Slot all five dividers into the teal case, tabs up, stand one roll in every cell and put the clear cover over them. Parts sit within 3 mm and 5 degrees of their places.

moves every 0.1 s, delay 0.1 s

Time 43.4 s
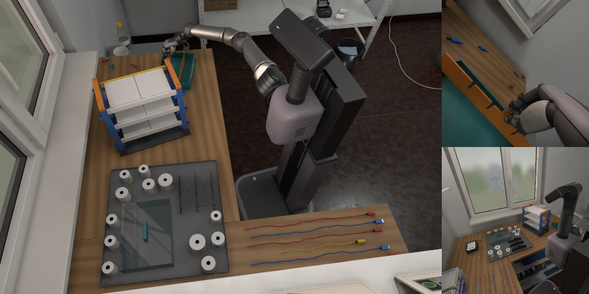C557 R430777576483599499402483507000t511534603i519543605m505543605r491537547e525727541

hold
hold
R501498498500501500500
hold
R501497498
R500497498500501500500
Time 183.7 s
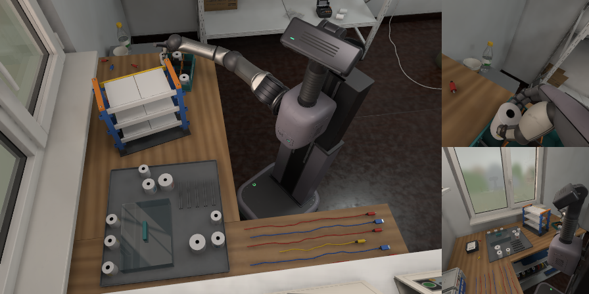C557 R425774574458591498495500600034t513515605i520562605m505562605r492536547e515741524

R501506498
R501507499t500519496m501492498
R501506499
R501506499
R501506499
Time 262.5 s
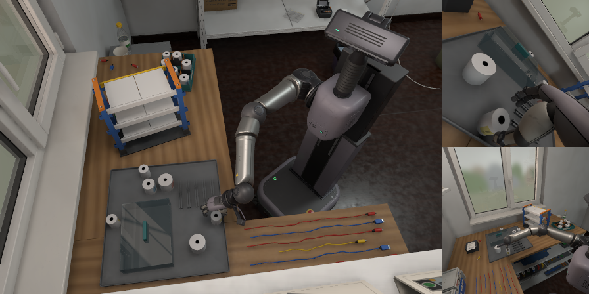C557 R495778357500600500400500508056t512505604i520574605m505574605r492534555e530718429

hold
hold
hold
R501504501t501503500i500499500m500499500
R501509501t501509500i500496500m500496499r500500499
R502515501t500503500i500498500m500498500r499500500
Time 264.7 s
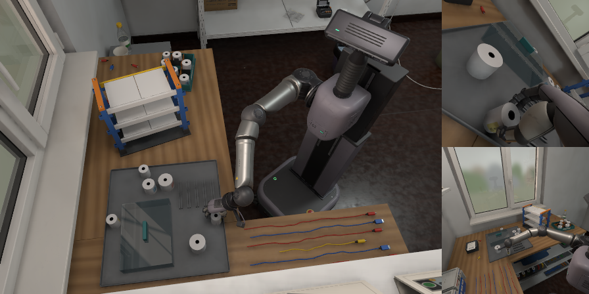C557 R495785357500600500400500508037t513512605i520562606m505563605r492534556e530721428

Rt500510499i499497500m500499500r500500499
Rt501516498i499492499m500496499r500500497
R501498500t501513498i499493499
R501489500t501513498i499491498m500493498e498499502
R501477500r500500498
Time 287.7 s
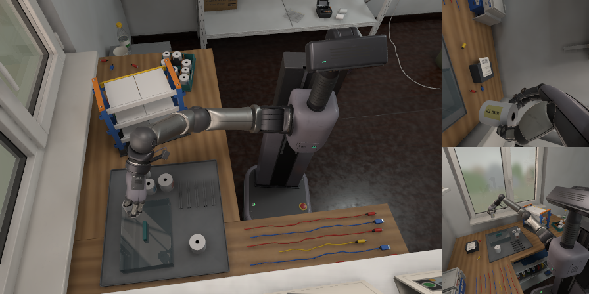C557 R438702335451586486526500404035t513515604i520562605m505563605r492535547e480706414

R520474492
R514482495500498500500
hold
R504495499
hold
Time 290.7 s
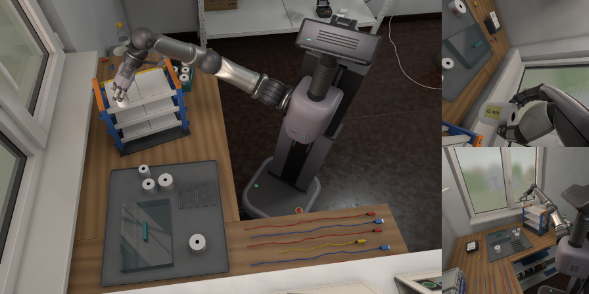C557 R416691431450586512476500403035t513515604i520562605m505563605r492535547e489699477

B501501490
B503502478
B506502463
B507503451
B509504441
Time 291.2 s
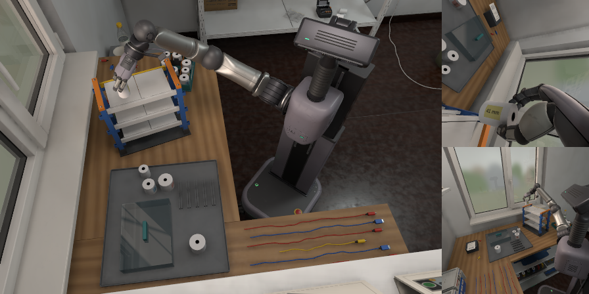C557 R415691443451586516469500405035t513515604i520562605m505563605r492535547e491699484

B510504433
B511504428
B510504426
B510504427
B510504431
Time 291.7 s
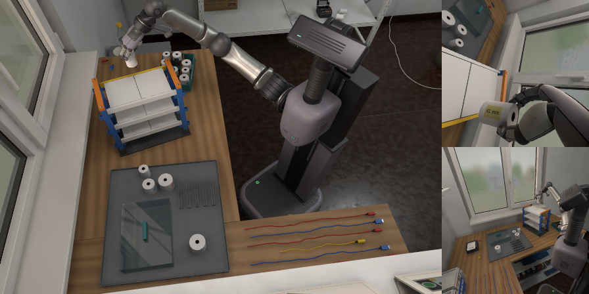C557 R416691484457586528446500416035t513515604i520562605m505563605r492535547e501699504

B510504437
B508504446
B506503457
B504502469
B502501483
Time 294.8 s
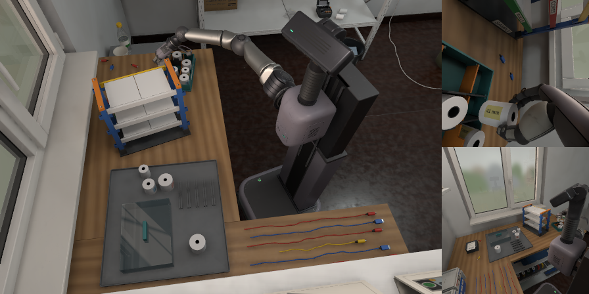C557 R424771560467586539424500435035t513515604i520562605m505563605r492535547e524726534

hold
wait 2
R502499499
R502500498500500499500
R502500497499500499500
R502500497
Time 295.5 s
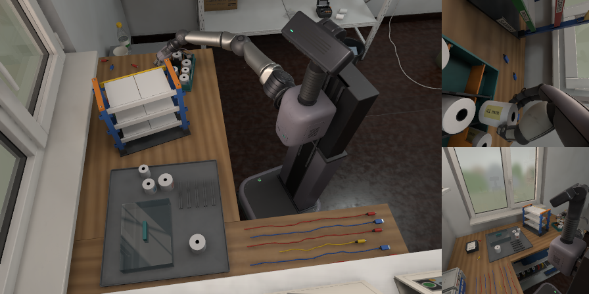C557 R424774559467586539424500435035t513515604i520562605m505563605r492535547e524726534

R502501498
R501503498
R501505499
R501506499
R501506499
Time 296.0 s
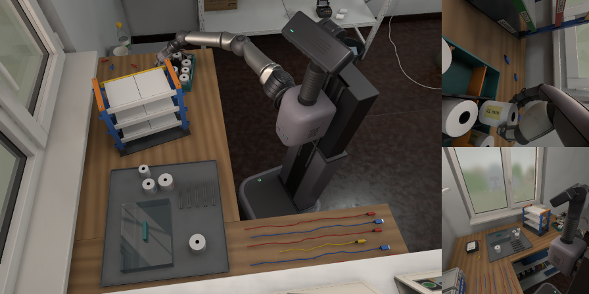C557 R424775559468587538424500435035t513515604i520562605m505563605r492535547e523726533

R501506499
R500506498
R501506498
R501505498
R501505499
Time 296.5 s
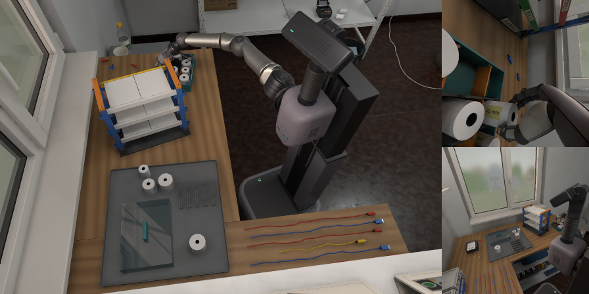C557 R424779559468587538424500435035t513515604i520562605m505563605r492535547e523727533

R501506499
R501506499
R501506499
R501506499
R501506499
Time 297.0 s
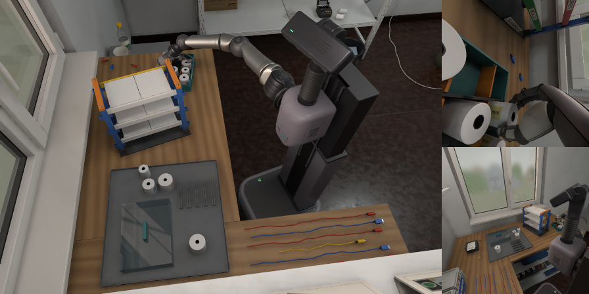C557 R424782559468587538424500435035t513515604i520562605m505563605r492535547e522727533

R501506499
R500506498
R501506498
R501506499
hold
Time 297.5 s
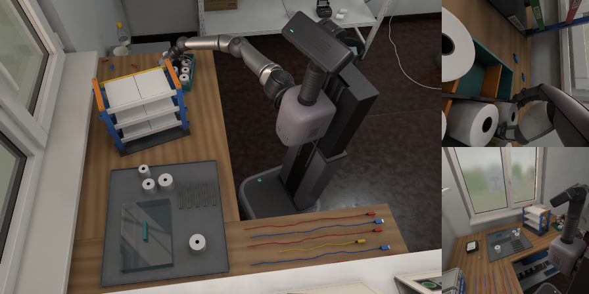C557 R424785559468587538424500435035t513515604i520562605m505563605r492535547e521727532

R501501499
hold
hold
Rt500510498i499495499m500495498
R501499499t500501500i500499500m500499500
Rt500499500i500501500m500501500
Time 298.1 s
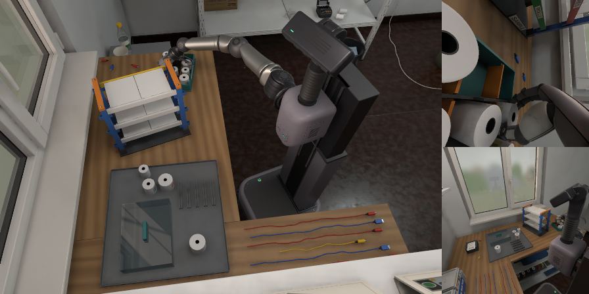C557 R424786559467586538424500435035t512515604i520562605m505563605r492535547e521727532

Rt500498500i500503500m500503500
Rt501497500i500504500m500504500
Rt501494500i500508500m500507500r500499502
Rt500486500i500515500m500514500r500499504
R501497499t500487500i500514500m500514500r500498505
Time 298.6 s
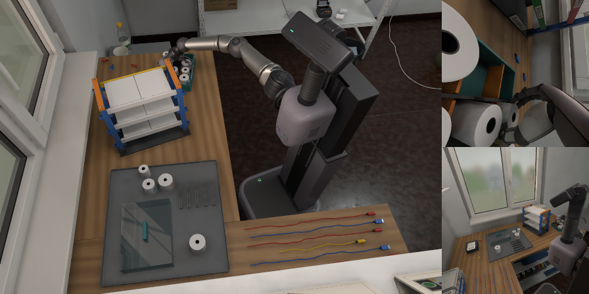C557 R424786559468587538424500435047t513509605i520569605m505569605r492535548e521727532

R501488499i500510500r500499505
R500477498i500509499r500500504
R499460498500501499500i500503500
R500446498499502499500
R501435497499505499500i500499500r500500501
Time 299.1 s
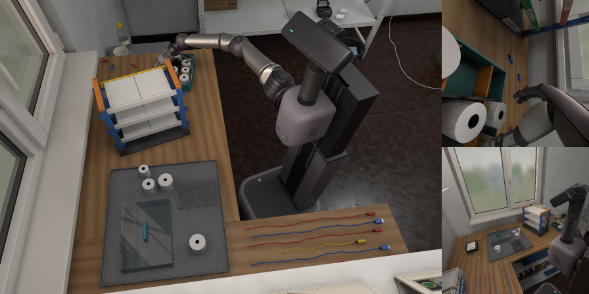C557 R424777559468587538424500435072t513497604i520582605m505581605r492534555e522726533

R502431495498507499500
R502429493498509498500
R502429490497510498500
R502430485497510498500
R502431480497510498500
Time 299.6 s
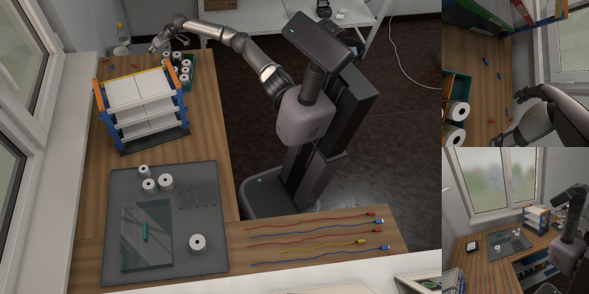C557 R424749556474589538417500444071t513497604i520581605m505581605r492534555e523722533

R503433474497509498500e489479491
R503435470497509498500e488480488
R504438465497509498500e488478487
R504441461497510498500
R504444457497510499500
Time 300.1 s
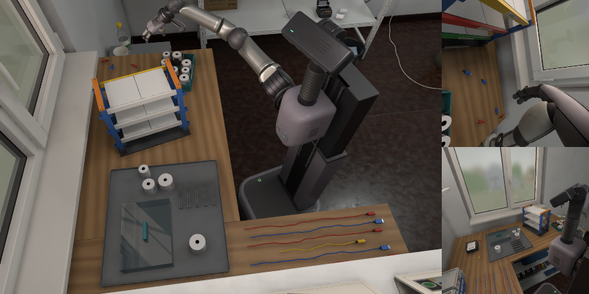C557 R425722545482591537410500456071t513497604i520581605m505581605r492534555e519714530

R505447453497510499500
R506452448497510499500
R506456445496510499500
R506461441496510498500
R507465439496510499500
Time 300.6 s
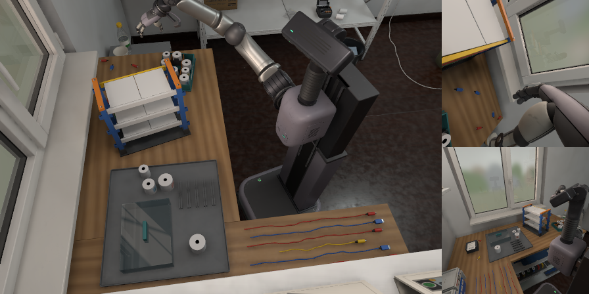C557 R428701524488593534405499469071t513497604i520581605m505581605r492534555e515703523

R507470436496510499500
R508475435496511499500
R508480433496511499500e490481473
R508485432496511499500e489483472
R508490431495511499500e489485471
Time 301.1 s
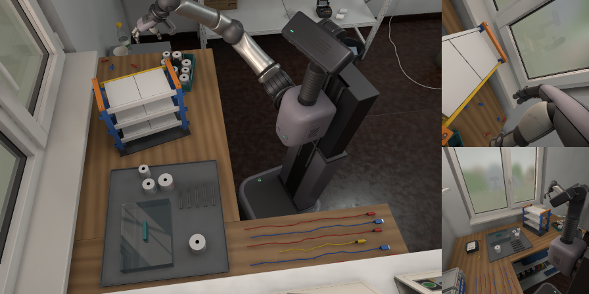C557 R431690498495595530401500484071t513497604i520581605m505581605r492534555e512692512

R508494430495511500500e490485469
R508497430495510500500e491486467
R508500430496510500500e491488465
R508504431496511500500e490489463
R508508431496511500500e491492463
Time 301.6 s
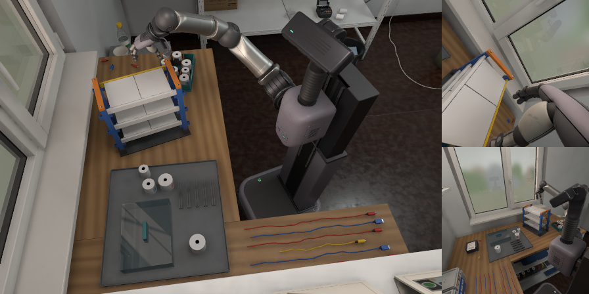C557 R434689468500597524400500500071t513497604i520581605m505581605r492534555e508686499

R508514432495511500500e491495463
R508518433495510501500e491497462
R508523435496510501500e492500462
R508527436496510501500e492503462
R508532439496510501500e491506463
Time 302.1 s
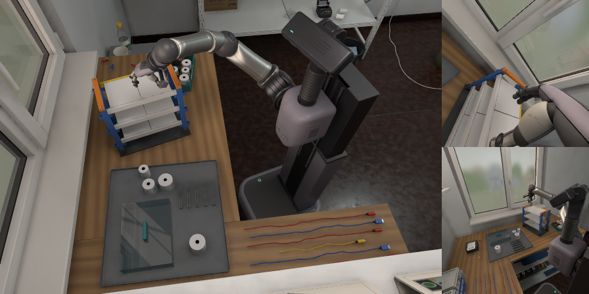C557 R437696440503598518401500515071t513497604i520581605m505581605r492534555e504684483

R508537441495510501500e491509465
R508542445496510501500e491512467
R507546449496510501500
R506550453496510501500
R506553457496510501500
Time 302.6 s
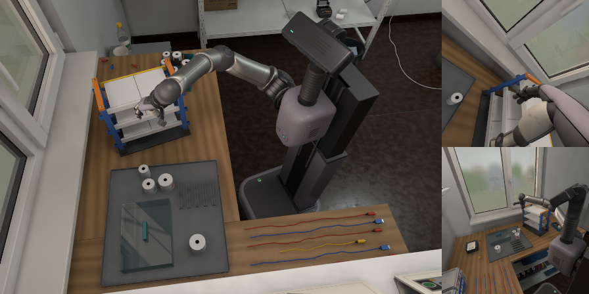C557 R439713417504599512405500530071t513497604i520581605m505581605r492534555e500687468

R506556461496509502500e491523475
R505559466496509502500
R505562471496509502500
R504564476496509502500
R504566480497509502500e492530484
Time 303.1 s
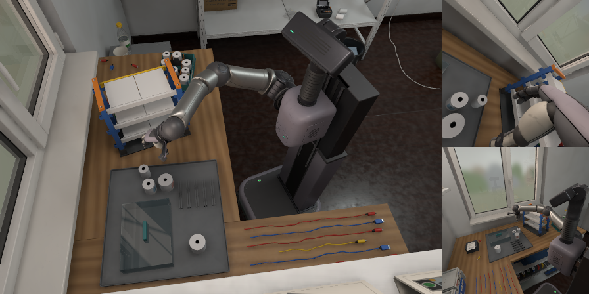C557 R441738401503600506410500543071t513497604i520581605m505581605r492534555e497697457

R503567484497509502500e493532486
R503567488497509501500e494533488
R502565493497508502500e494532490
R502557496497507502500
R502548498498505501500
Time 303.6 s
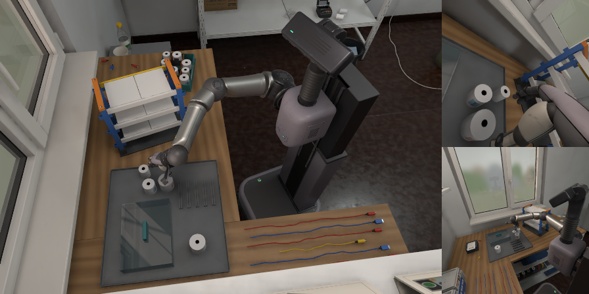C557 R442766396501600502416500554071t513497604i520581605m505581605r492534555e494709451

R502534499
R501522500
R501510500
hold
hold
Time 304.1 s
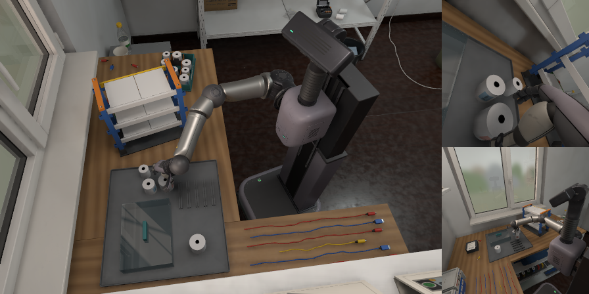C557 R442778395500600500418500557071t513497604i520581605m505581605r492534555e493716449

R501500500
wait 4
R501498501
hold
hold
hold
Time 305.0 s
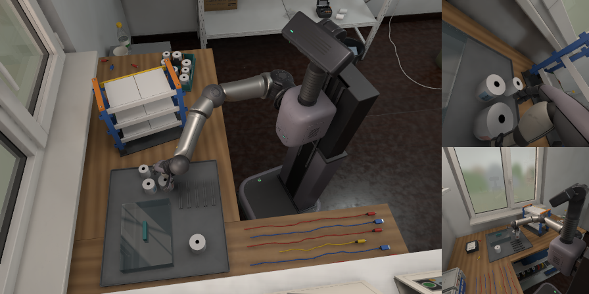C557 R442778396500600500418500557071t513497604i520581605m505581605r492534555e493716449

R501504500
R501509501
R502516501500500501500
R502518501
R502516501
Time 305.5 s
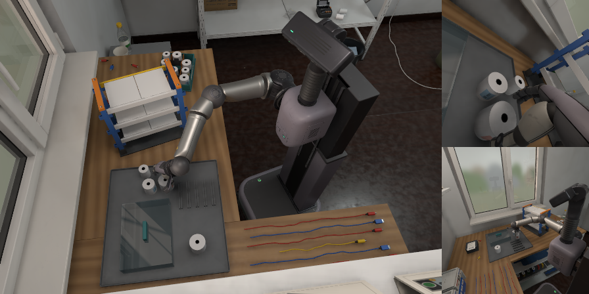C557 R442781396500600500418500557071t513497604i520581605m505581605r492534555e493717449

R501510501
R501505500
hold
hold
R501499500
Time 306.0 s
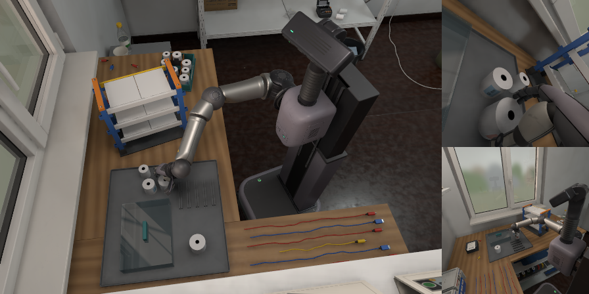C557 R442785396500600500418500557071t513497604i520581605m505581605r492534555e493719449

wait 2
R501499500t500505500i500495500m500495500
R501500500
Rt500505500i500495500m500495500
Rt500504500i500495500m500495500
Rt500505500i500495500m500495500
Ri500495500m500495500
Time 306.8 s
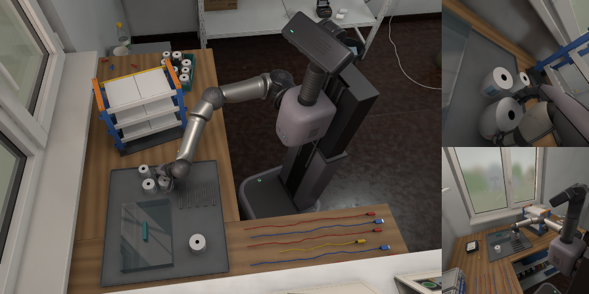C557 R442786396500600500418500557058t513503605i520574605m505574605r492534555e493720449

Rt500499500i500495500m500495500
Rt500504500i500498500m500498500
Rt500512500i499496500m500496499r500500498
Rt501520499i499494500m500494499
Rt501520499i499493500m500493499r500500497
R501498500i499491500m500491499
R501489500i499490499r500500498e499498502
R501477500r500500498e499492503
R501459500r500500498e501481507
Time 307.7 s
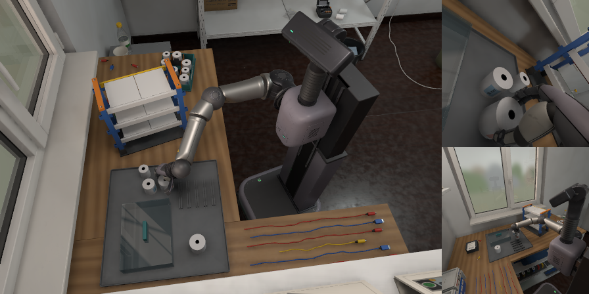C557 R442785396500600500418500557053t513506605i520572605m505572605r492534552e493719449

R501444500e502474506
R501434500500499500500r500500498e504470507
R501430500500497500500
R501428500500494500500
R502428501500492500500r500501498
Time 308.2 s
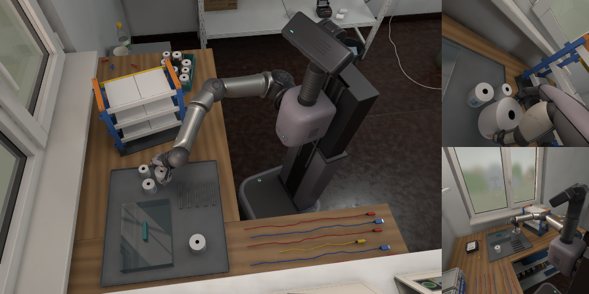C557 R442763396500600500417500556053t513505605i520571605m505571605r492534549e494709452

R502427502500491500500e509470507
R502428503500491500500e510473506
R501428506500490500500e510474506
R501428509500490500500r500501499e511474506
R501429514500490500500
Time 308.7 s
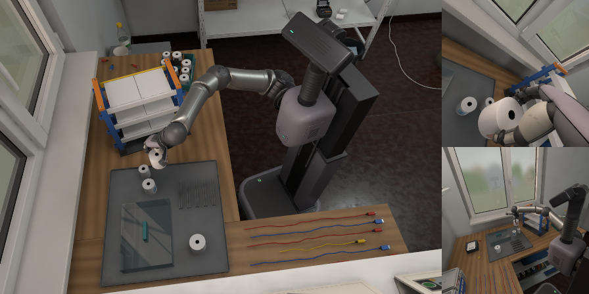C557 R442734397500600500411500545053t513505605i520571605m505571605r492535547e498697455

R501431520500491500500
R501435528500490500500
R501439536500490501500
R500447545500490500500e506483534
R500454553501490500500e505489542
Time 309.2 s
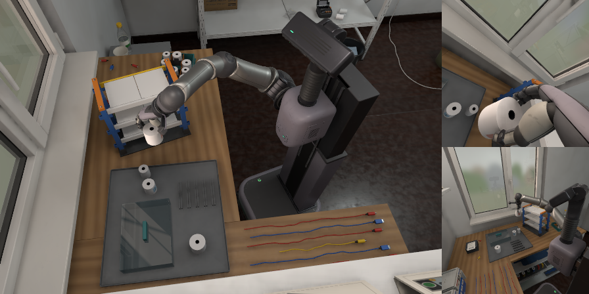C557 R442706406500600500405500532053t513505605i520571605m505571605r492536546e502686461

R499463560501489500500
R499471564500489500500
R499479567500489500500
R500485568500489500500e506507557
R500490569500489500500e507512556
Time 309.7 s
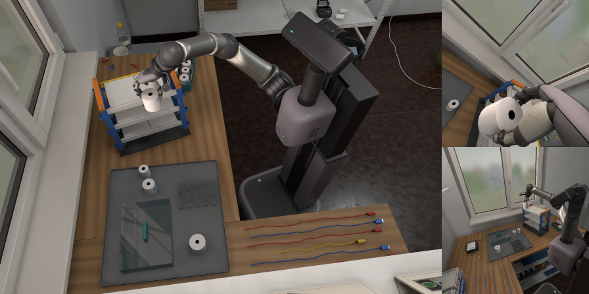C557 R441691431500600500401500516053t513505605i520571605m505571605r492536546e504682481

R500493570500489500500e508515553
R499496570500489500500e510516549
R499497570500489500500e511517544
R499498569501489500500e512518539
R499499569501489500500
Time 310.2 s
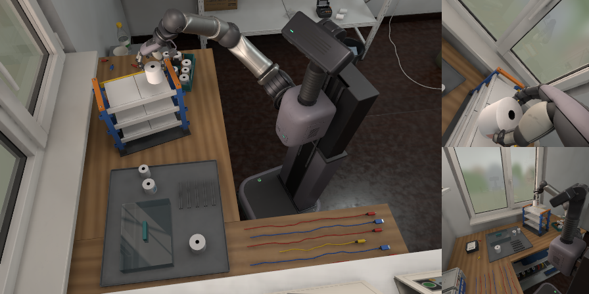C557 R440688461500600500400500500053t513505605i520571605m505571605r492536546e508688503

R499499570501489500500
R499500570500489500500
R499501570500489500500
R499503570500489500500
R499506569500489500500
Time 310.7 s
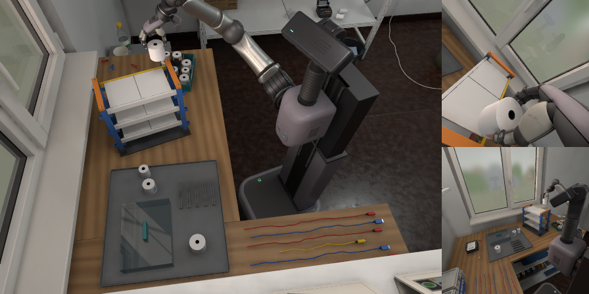C557 R439688491500600500401500484053t513505605i520571605m505571605r492536546e513694515

R499510568501489500500
R499516567501489500500
R500523565501489500500
R500531560501489500500
R500539555501490500500
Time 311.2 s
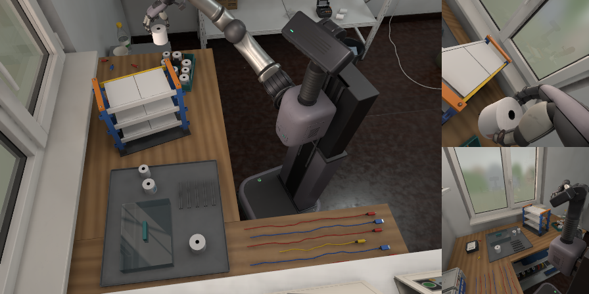C557 R438694520500600499405500468053t513505605i520571605m505571605r492536546e515697519

R500548547501490500500
R500555539500490500500
R500561531500490501500e502533517
R500564523500490501500
R501567516501491501500
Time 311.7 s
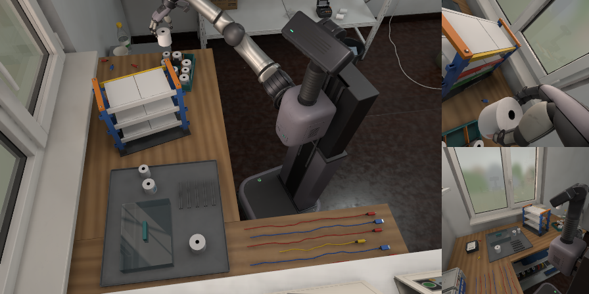C557 R437714539500600500411500454053t513505605i520571605m505571605r492536546e515705523

R501567510501491500500
R502568506500491500500
R502569503500490500500
R502569501500491500500
R501567500500491500500
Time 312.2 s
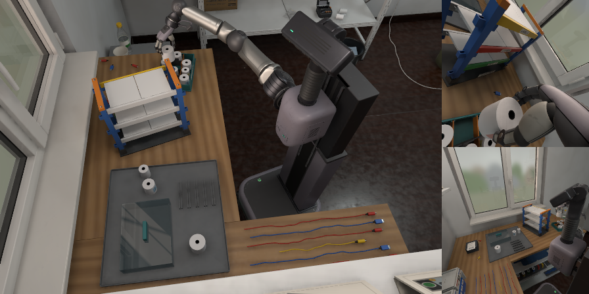C557 R437743545500600500418500443053t513505605i520571605m505571605r492536546e519719530

R501558499500493500500
R501547500
R502533499
R502521499
R501511499
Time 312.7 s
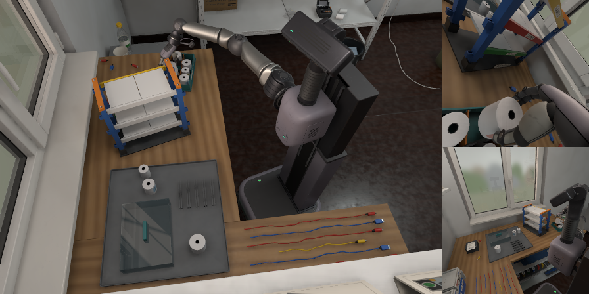C557 R437767545500600500424500435053t513505605i520571605m505571605r492536546e520724531

R501504499
hold
hold
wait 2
Rt500518498i500491500
R501498498
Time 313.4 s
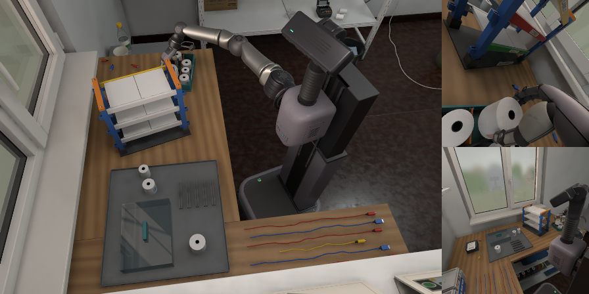C557 R437770545500600500424500435053t513505605i520571605m505571605r492536546e520725532

R501498497
hold
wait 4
R500499498
R500500498
R500502498
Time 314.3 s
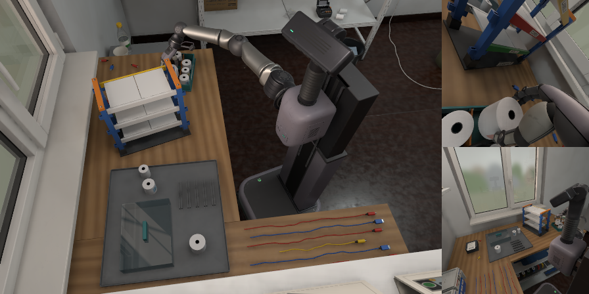C557 R437770544500600500424500435053t512505604i521571605m505571605r492536546e521725532

R501503498
R501505499
R501506499t502518498
R501506500
R501505500
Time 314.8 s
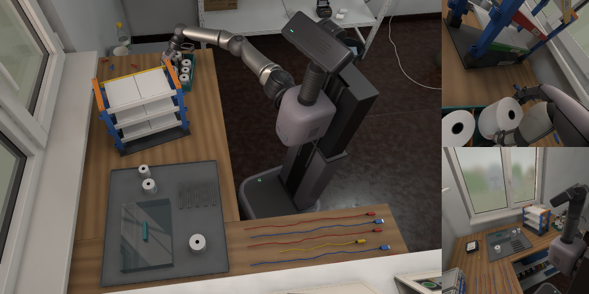C557 R437772544500600500424500435053t512505604i521571605m505571605r492536546e520725532

R501505500
R501506499
R501506499
R501506499
R501506499
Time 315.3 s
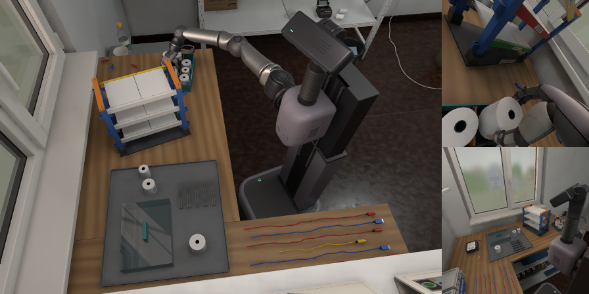C557 R437775545500600500424500435053t513505604i521571605m505571605r492536546e520726531

R501506499
R501506499
R501505499
R501505499
R501506499
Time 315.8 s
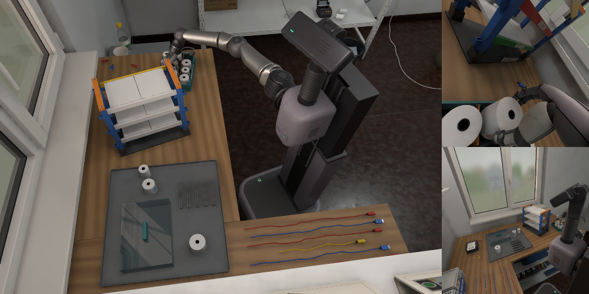C557 R437779545500600500424500435053t513505604i521571606m505571605r492536546e520726531

R501506499
R501506499
R501506499
R501506499
R501506498
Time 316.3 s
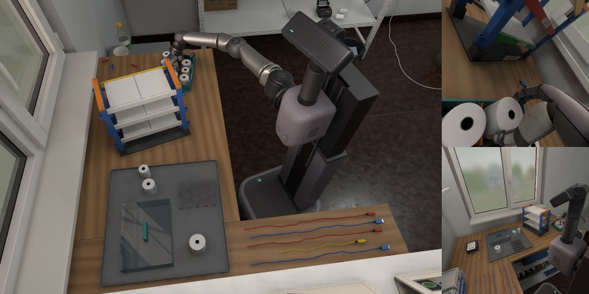C557 R437782545500600500424500435053t513505604i521571606m505571605r492536546e519727531

R501505498
R501505498
R501505499
hold
hold
